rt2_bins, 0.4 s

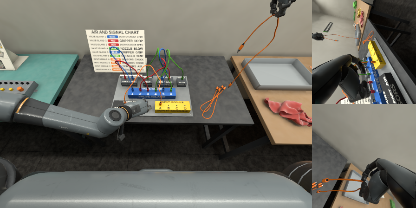R 684 -482 493, -8 -33 -94, 97 -26 0, 0, tips 18 36 108, 24 52 110, 6 45 63, -14 43 56. L 451 84 175, 67 16 -73, -29 96 -6, 10, tips 17 -28 107, 26 -65 109, 6 -44 75, -13 -41 67. Base. Head 0 57. Camera 120 0 714, 54 0 -84, 0 -100 0

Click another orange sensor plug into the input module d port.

0 128 128 128 128 128 128 255 128 128 128 128 128 128 128 128 128 128 128 128 128 128 128 128 128 128 228 128 128 128 128 128 128 128 128 128 128 128 128 128 128 128 128 128
